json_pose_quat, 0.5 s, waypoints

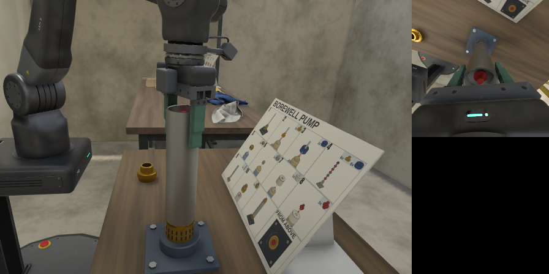R 451 -394 975, -1 0 -100, 47 -88 0, 68. Base. Camera 406 -839 1129, 18 92 -33, 98 -17 6
{"arm": {"position": [0.451, -0.394, 0.975], "rotation": [0.000, -0.970, -0.244, 0.003], "gripper": 0.068}, "base": [0.000, 0.000, 0.000]}

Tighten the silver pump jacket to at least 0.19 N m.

{"arm": {"position": [0.450, -0.394, 0.975], "rotation": [0.000, -0.705, -0.709, -0.001]}}
